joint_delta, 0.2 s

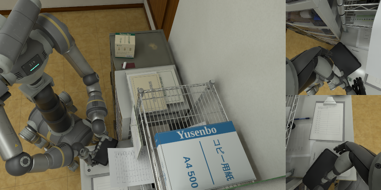R joints 64 27 -123 85 -146 37 0, 470 -69 838, 17 70 -69, 32 -70 -64, 81, tips 13 -11 103, 18 89 104, 4 89 106, -11 90 102, -24 88 86. L joints 25 9 -47 84 21 -98 145, 452 -1 898, 11 -55 -83, 15 -81 56, 81, tips 13 11 103, 17 -89 104, 3 -90 105, -10 -90 102, -24 -88 86. Torso joints 410. Camera 761 -248 2171, -20 45 -87, 83 55 10

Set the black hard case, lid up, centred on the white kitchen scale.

R497497500491502495497500t500500500i500500500m500500500r501499500 L471534507539487540502500t500500500i500500500m500500500
